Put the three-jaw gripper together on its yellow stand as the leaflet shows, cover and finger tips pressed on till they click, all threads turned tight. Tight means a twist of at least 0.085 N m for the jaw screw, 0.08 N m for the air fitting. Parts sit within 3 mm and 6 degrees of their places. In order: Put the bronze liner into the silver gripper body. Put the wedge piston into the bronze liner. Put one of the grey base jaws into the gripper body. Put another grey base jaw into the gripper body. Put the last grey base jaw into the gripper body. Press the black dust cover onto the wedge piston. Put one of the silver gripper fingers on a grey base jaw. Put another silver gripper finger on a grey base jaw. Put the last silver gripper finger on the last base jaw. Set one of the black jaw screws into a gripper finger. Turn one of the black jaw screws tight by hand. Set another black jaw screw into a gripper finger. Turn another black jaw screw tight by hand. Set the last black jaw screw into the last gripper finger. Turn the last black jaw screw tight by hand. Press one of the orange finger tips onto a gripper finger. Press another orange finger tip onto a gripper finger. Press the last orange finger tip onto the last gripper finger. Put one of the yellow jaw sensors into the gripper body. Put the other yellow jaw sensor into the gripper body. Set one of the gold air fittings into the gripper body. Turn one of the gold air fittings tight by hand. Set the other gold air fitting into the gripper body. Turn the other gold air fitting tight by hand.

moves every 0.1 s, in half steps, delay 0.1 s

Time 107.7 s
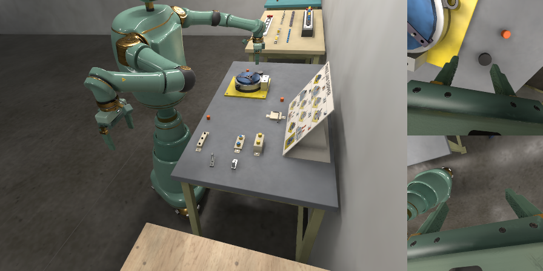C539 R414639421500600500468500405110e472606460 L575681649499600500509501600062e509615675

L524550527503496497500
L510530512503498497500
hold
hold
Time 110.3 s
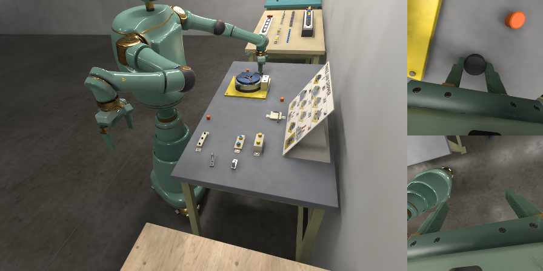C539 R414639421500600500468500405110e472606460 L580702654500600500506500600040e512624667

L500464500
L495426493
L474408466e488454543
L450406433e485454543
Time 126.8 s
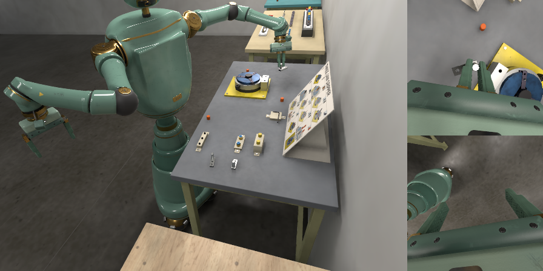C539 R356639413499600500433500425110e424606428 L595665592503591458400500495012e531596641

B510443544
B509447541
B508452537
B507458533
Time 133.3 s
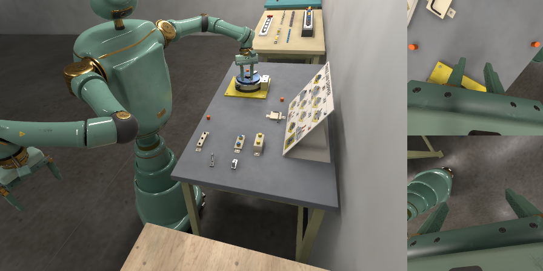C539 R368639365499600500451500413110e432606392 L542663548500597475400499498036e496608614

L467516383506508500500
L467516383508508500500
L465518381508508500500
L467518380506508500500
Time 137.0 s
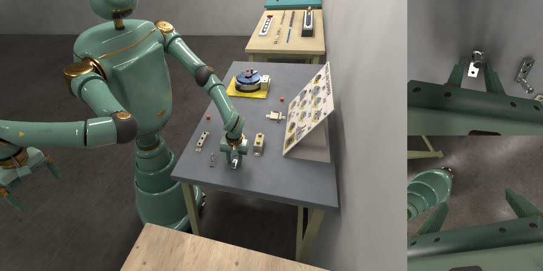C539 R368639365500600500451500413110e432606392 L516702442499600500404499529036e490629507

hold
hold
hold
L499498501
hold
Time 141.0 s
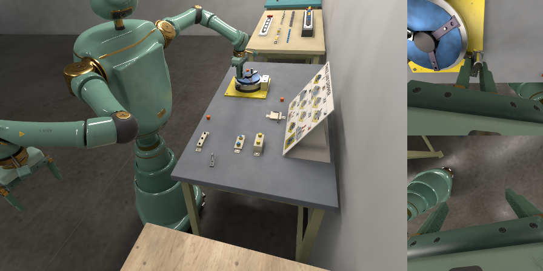C539 R368639365500600500451500413110e432606392 L538674594500600499453499412018e480591627

L516516598501474501500
L512518576500478500500
L508516553501484499500
L504508528
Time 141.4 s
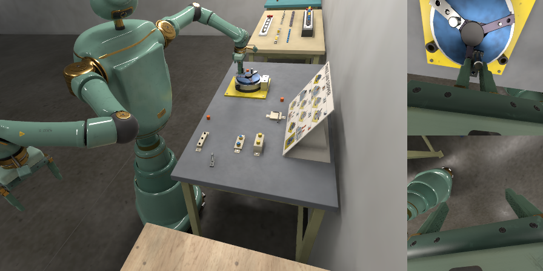C539 R368639365500600500451500413110e432606392 L541678611500600499468499405018e479589628

hold
hold
hold
hold
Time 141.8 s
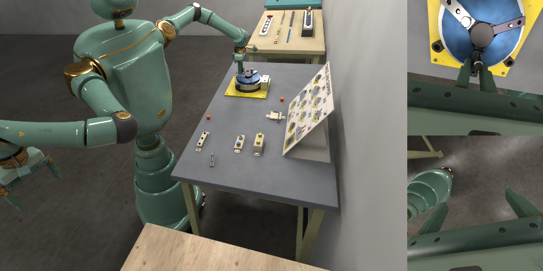C539 R368639365499600500451500413110e432606392 L541678612500600500469500405018e479589628

hold
L499500499
L500500497
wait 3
L499502501
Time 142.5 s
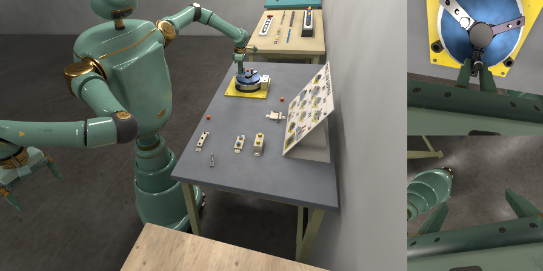C539 R368639365499600500451500413110e432606392 L541678612500600500469500405018e479590628

L499506501
L499510501499498499500
L499508501
L499506501
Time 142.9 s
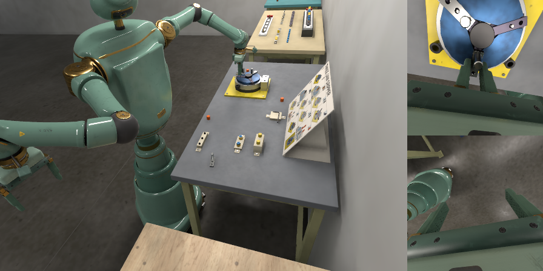C539 R368639365499600500451500413110e432606392 L541680612500600499469499405018e479590628

L497504500
L499502499
L500502500
hold
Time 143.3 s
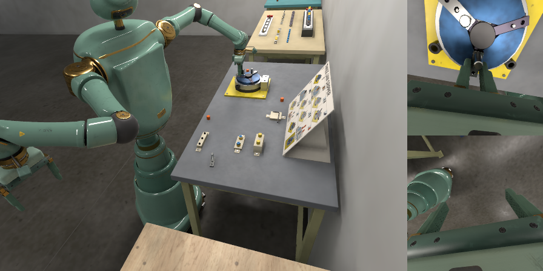C539 R368639365500600500451500413110e432606392 L541681612501600499469499405018e480590627

L499504501
L499506501
L499506499
L499506499
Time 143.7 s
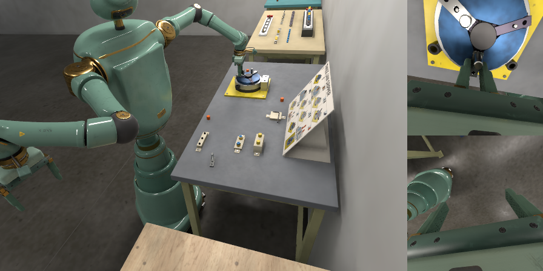C539 R368639365500600500451500413110e432606392 L541682612501600499469499405018e480591627

L500504500
hold
hold
L500500500
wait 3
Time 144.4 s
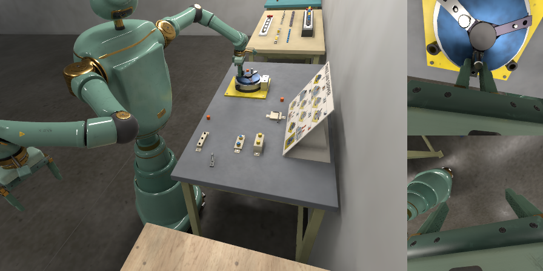C539 R368639365500600500451500413110e432606392 L541683612501600499469499405018e480591627

hold
hold
hold
hold
hold
L500500500500500500510
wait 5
L499466501
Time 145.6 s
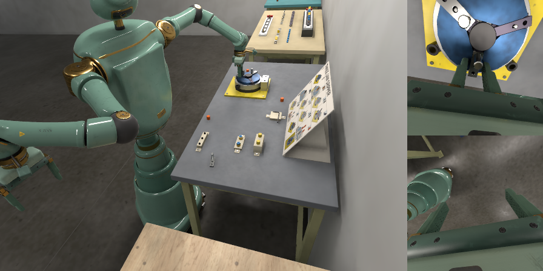C539 R368639365500600500451500413110e432606392 L541683612500600499469499405028e480591627

L498432496500504500508
L489416465500518500500
L477416430500532500500
L469432406500536500500
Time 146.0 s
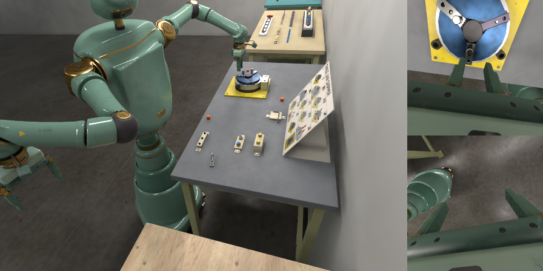C539 R368639365500600500451500413110e432606392 L539666605501600499457500409036e475585629

L466452392499534501500
L464472385500532503500
L461484383500530503500
L460492381499530501500
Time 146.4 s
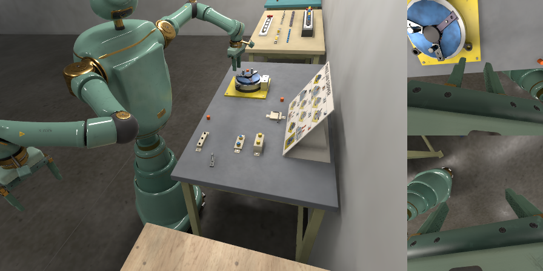C539 R368639365499600500451500413110e432606392 L532659583500600500439500421036e477585628

L461498380499530501500
L461504380499528501500
L461508383499526499500
L461510383499526499500e564572436
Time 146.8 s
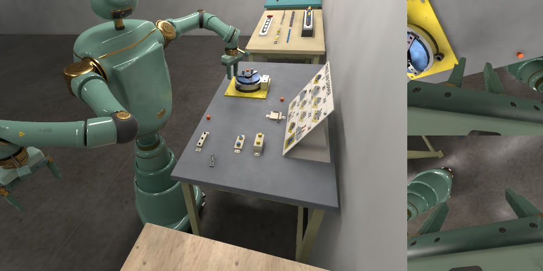C539 R368639365499600500451500413110e432606392 L524659557500600500423500436036e488598622

L461512383499526501500
L461516383499528501500
L461520383500528500500
L461520386500526500500
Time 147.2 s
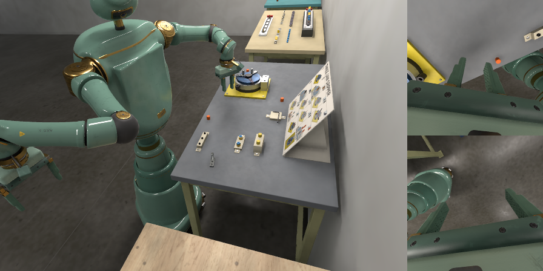C539 R368639365499600500451500413110e432606392 L515663528500600500410500456036e506617599

L461520386500524500500
L461524386497524500500
L461526386497526500500e514544385
L461528386500526500500e502544382
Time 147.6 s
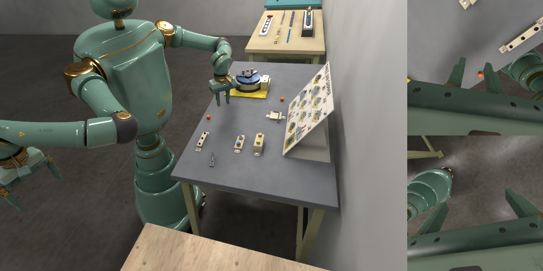C539 R368639365499600500451500413110e432606392 L507668502500600500403500474036e513626573

L463530387500524500500e492538384
L461532388497524500500e481536388
L461534388497526500500e471536392
L463536390497526500500e459534394
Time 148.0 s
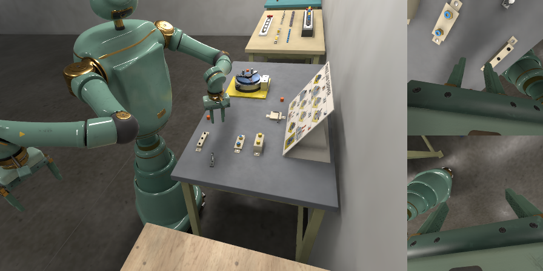C539 R368639365499600500451500413110e432606392 L500675480500600501400500491036e511631553

L464538391497526500500e449530399
L466538401497524500500e445524409
L469538412499522499500e446520420
L477534430499518499500
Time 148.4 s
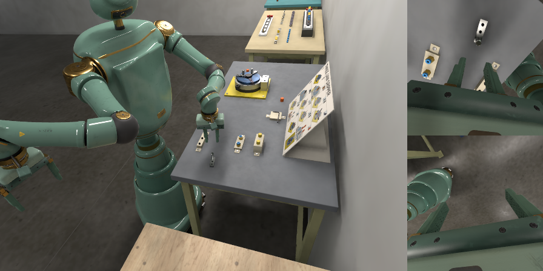C539 R368639365499600500451500413110e432606392 L492684454500600501401500512036e498638525

L484528450497514500500
L493516475497508500500
L500506494
L503502503497500500500
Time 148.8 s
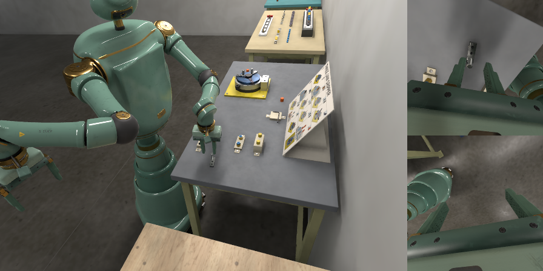C539 R368639364499600500451500413110e432606392 L489687447500600501402500519036e493639519

hold
L501504501
L510516501500494500500
L516532501499490499500
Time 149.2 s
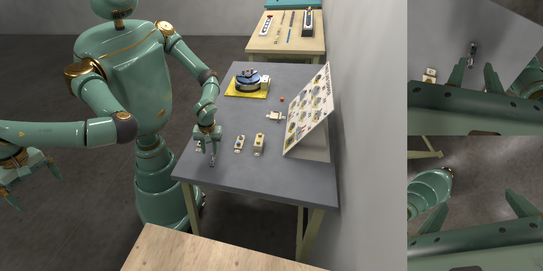C539 R368639365500600500451500413110e432606392 L491689447500600500401500517036e493639519

L510546501
L503552503
L499544501
L499534501
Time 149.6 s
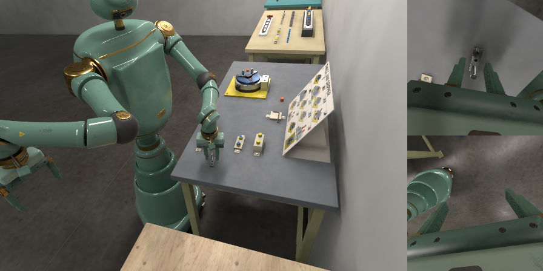C539 R368639365500600500451500413110e432606392 L492698447500600500401500514036e491642520

L500520500
L500510500
L499504501
hold
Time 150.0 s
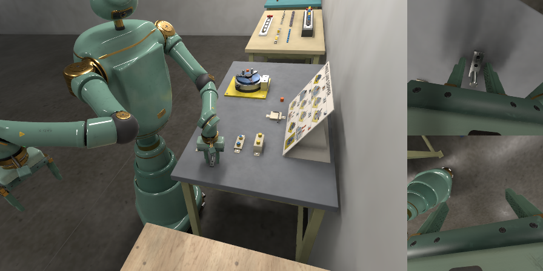C539 R368639365500600500451500413110e432606392 L492703447500600499401501515036e489644520

hold
L500498500500500500464
hold
hold
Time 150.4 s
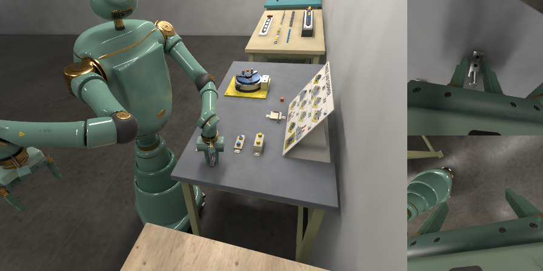C539 R368639365500600500451500413110e432606392 L492703447500600499401501515018e489644520

hold
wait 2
L500468500
L505438510500498500500
L527432560500494500500
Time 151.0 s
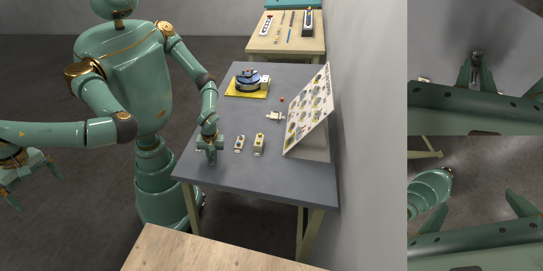C539 R368639364500600500451500413110e432606392 L492696448501600499401501514018e492642521

L550440611501488501500
L556450628501488501500
L556460622503490503500
L553468617503492503500
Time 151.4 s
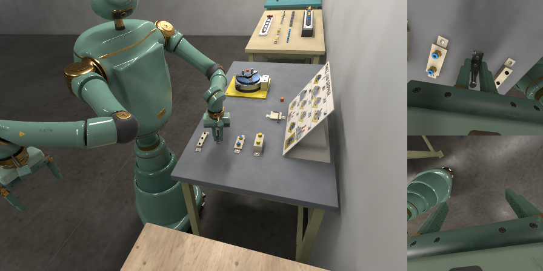C539 R368639365500600500451500413110e432606392 L503685473500600498400501506018e505640546

L552472615503492500500e526480611
L552474618503492500500e513480613
L552476621501492501500
L552480621501494501500
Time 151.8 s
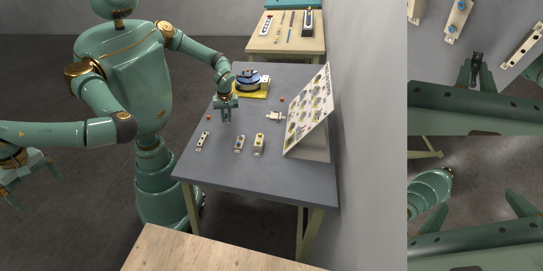C539 R368639365500600500451500413110e432606392 L514679498500600498400500500018e508635571

L553482619503494500500
L553484619503492500500e480466604
L555486621501492499500e472466602
L553488622500492500500e469458596
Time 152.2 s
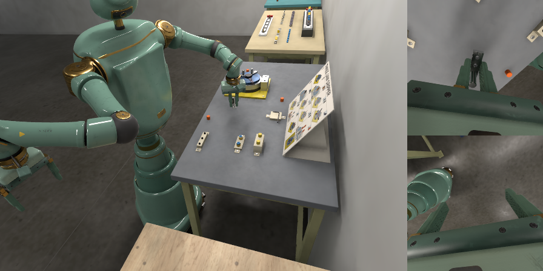C539 R368639365500600500451500413110e432606392 L525676525501600499400500495018e504628594

L553488619501492501500e467454586
L552490618503494500500
L552492618501494499500
L553496619501492499500
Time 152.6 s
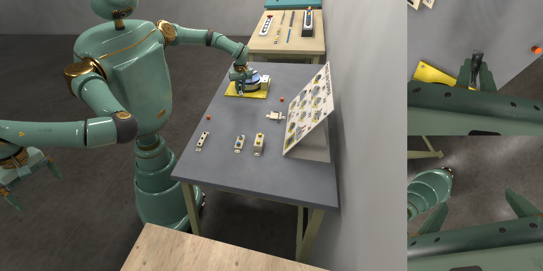C539 R368639365500600500451500413110e432606392 L537674551500600499401500490018e496617612

L552498618501492499500
L552500618500494500500
L552504615500494500500
L549510610501492499500
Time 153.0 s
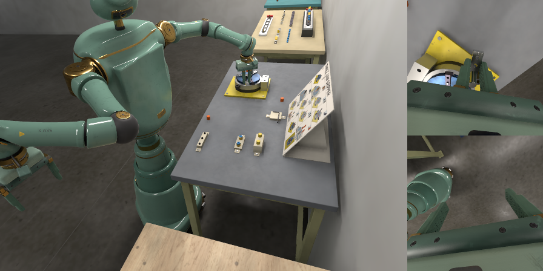C539 R368639365500600500451500413110e432606392 L547674574500600499401500485018e491608618

L542514599501492499500
L534516578
L524518557501496499500
L511512529
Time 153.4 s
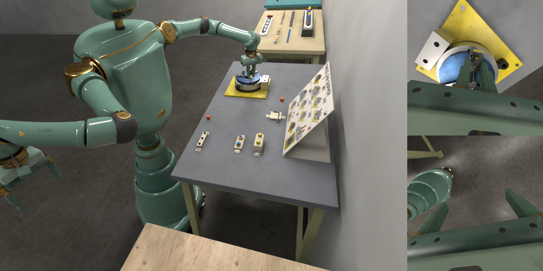C539 R368639365500600500451500413110e432606392 L556678595500600499402500480018e489606620

L502504507
hold
hold
L499500499
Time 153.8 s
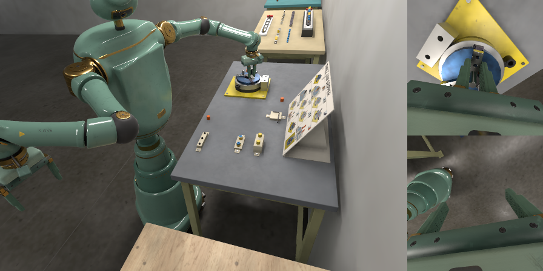C539 R368639365500600500451500413110e432606392 L556679596501600499402500479018e489606620

L499504499
L497508497
L496508499
L496506499
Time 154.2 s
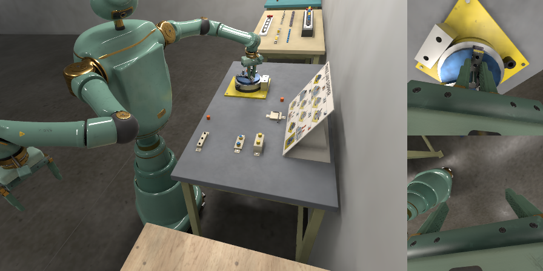C539 R368639365499600500451500413110e432606392 L556680596501600499402500479018e489607620

L499504499
L500502500
L500502500
hold
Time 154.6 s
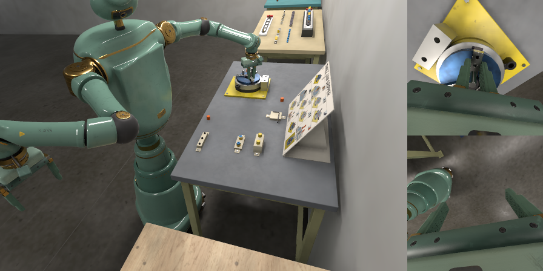C539 R368639365499600500451500413110e432606392 L555681596501600499402500479018e489607620

L499502499
L500506500
L500508500
L499506501
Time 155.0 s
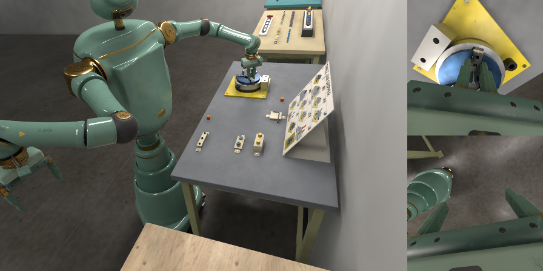C539 R368639365499600500451500413110e432606392 L556683596500600499402500479018e490608620

L499504501
hold
hold
L500500500
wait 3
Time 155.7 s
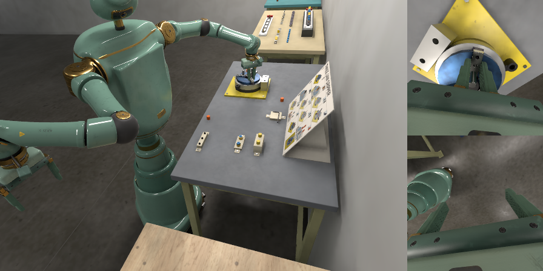C539 R368639365500600500451500413110e432606392 L556683596501600499402500479018e489608620

L500500500500500500510
hold
hold
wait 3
L499470501
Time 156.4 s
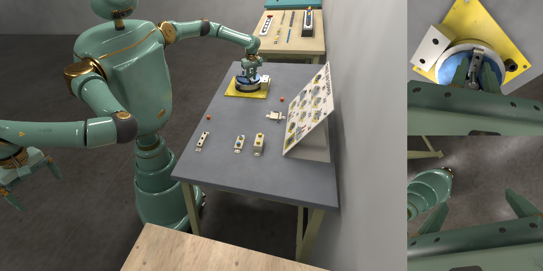C539 R368639365500600500451500413110e432606392 L556683596501600499402500479028e490608620

L493444493500498500489
L462448446500480500500
L432466400499462501500
L420482386500462503500
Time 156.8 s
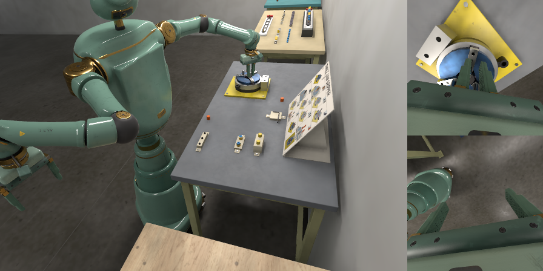C539 R368639365499600500451500413110e432606392 L550674588501600499405501469017e488601622

L425492390500468503500
L427502393499472501500
L428506395499474501500
L426508394499476501500
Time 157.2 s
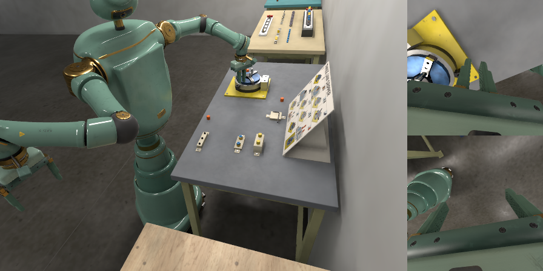C539 R368639365499600500451500413110e432606392 L534673564501600500415501447017e490607619

L429510394499476501500
L429514394499476501500
L429516394499478501500
L429516397499478501500
